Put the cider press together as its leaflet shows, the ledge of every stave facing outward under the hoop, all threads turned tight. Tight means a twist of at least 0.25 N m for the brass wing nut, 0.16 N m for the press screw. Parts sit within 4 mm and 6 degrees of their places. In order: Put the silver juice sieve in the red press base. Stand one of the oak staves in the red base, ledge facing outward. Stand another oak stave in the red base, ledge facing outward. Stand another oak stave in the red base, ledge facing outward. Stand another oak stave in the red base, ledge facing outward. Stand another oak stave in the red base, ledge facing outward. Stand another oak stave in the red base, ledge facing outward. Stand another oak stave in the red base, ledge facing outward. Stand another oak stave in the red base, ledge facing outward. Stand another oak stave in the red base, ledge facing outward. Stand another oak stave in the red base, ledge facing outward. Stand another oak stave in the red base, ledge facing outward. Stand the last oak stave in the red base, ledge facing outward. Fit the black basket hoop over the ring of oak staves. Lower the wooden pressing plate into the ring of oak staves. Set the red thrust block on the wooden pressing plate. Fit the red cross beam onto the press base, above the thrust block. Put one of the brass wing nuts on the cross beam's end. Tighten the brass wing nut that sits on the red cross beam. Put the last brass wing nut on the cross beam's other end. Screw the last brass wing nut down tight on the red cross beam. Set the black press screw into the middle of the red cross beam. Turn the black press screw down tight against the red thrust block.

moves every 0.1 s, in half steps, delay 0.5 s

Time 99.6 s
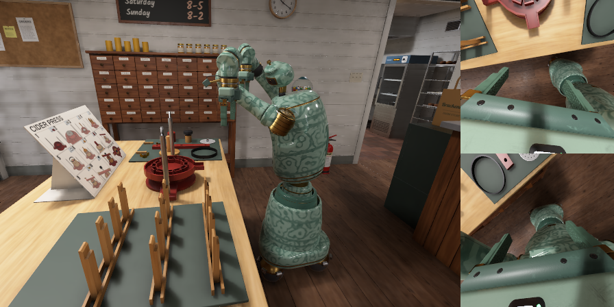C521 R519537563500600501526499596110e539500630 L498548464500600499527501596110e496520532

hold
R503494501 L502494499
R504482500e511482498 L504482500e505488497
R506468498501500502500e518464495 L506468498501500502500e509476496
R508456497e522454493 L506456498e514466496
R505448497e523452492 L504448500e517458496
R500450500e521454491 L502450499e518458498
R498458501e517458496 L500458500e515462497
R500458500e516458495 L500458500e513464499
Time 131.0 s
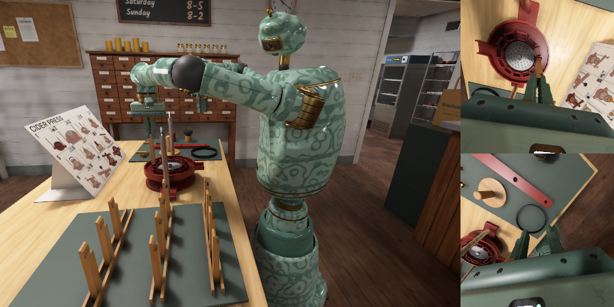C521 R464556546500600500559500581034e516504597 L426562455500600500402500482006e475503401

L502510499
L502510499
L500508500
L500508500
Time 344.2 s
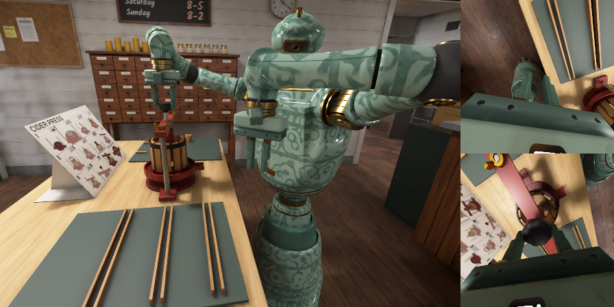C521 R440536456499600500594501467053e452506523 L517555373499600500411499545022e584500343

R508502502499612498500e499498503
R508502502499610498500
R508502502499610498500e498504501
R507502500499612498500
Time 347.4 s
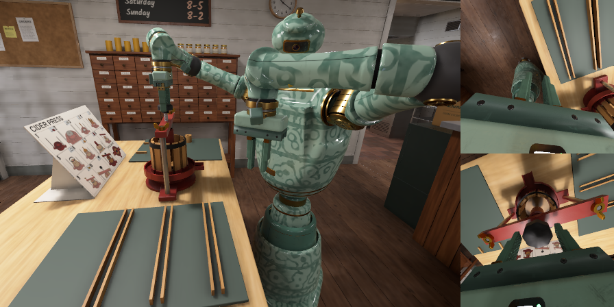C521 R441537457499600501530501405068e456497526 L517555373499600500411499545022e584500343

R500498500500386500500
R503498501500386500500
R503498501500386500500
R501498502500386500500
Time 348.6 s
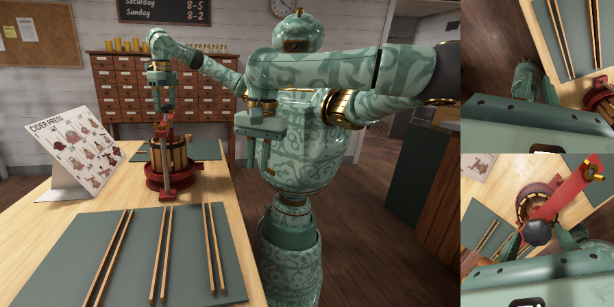C521 R441537457499600501520500598068e459490527 L517555373499600500411499545022e584500343

hold
hold
hold
R501500502500500500460
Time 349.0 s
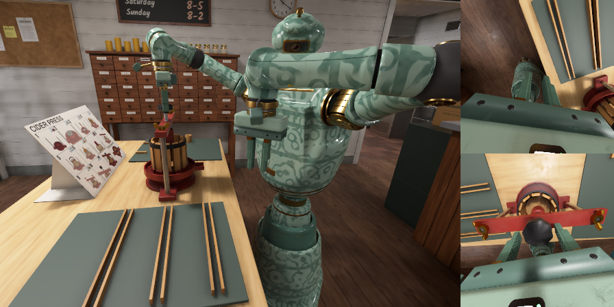C521 R441537457499600500469500595068e459489527 L517555373499600500411499545022e584500343

R501500502500500500460
R502498499500500500460
R502498499500500500490
R502500499500526500490
R502500499500570500490
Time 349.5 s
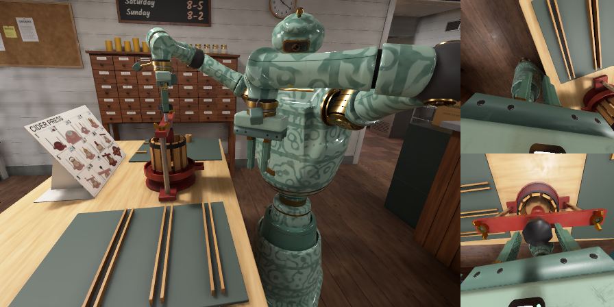C521 R441537457499600500470499595053e459489527 L517555373499600500411499545022e583500343

R502500499500602500500
R502500499500610500500
R501500502500612500500
R501500502500612500500
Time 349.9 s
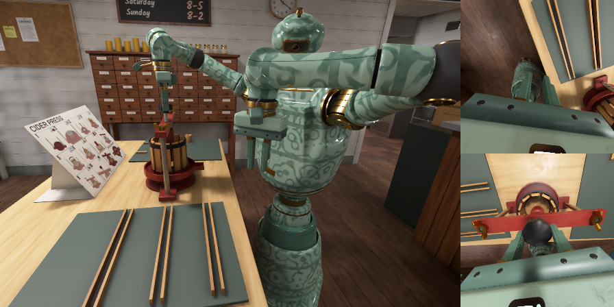C521 R441537457499600500477499597053e459489527 L517555373499600500411499545022e583500343

R501500502500612500500
R501500502499612498500
R504500502499612498500
R504500502500612500500
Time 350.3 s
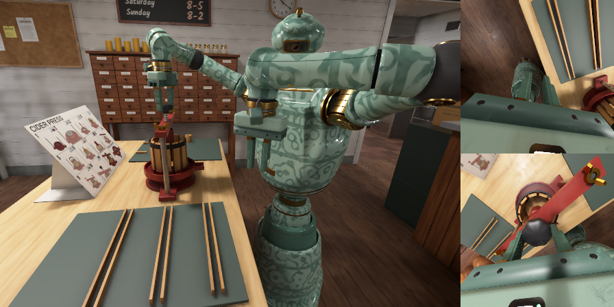C521 R441537457499600501555500583053e458491527 L517555373499600500411499545022e584500343

R504500502500612500500
R505500504499612498500
R505500504499610498500
R507500503500612500500
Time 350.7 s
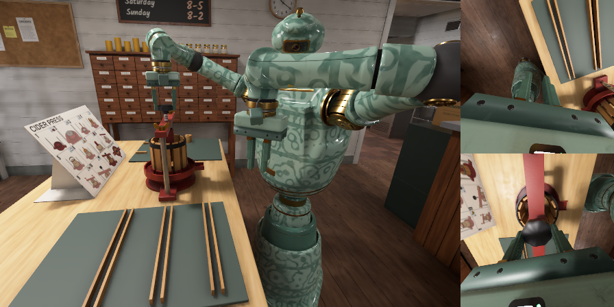C521 R441537456499600501599501513053e457493526 L517555373499600500411499545022e584500343

R507500503499612498500e492520498
R507500503499610498500
R507500503499612498500
R508500502499612498500
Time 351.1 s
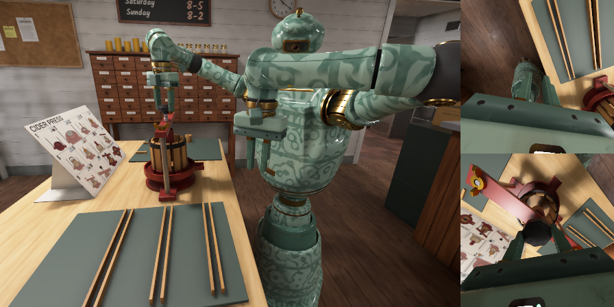C521 R440537456499600501567501426053e456495526 L517555373499600500411499545022e584500343

R507500500499612498500
R507500500497612499500
R507500500498612501500
R506500498498610501500
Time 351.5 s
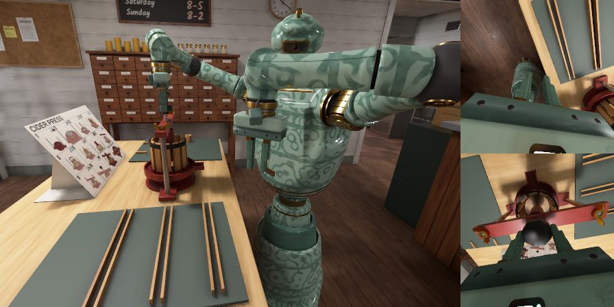C521 R440538457499600501498501400053e455498526 L516555373499600500411499545022e583500343

R506500498498612501500
R506500498498612501500
R504500500498612501500
R503500498498610501500
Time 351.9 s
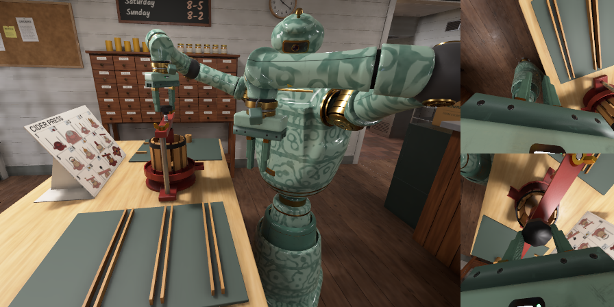C521 R440538457499600501423500436053e454501525 L516555373499600500411499545022e583500343

R503500498498584501515
R503500498498540501500
R502500499
hold
